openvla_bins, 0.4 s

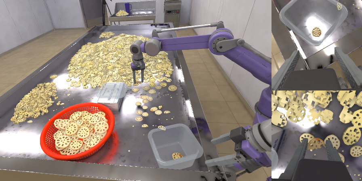R 19 -62 1030, 4 77 64, 97 -18 16, 40. L 255 202 511, -43 52 74, 53 -52 67, 80. Camera 605, -6 -81 -58

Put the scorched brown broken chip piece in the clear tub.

136 120 54 128 128 128 122 128 128 128 128 128 128 255
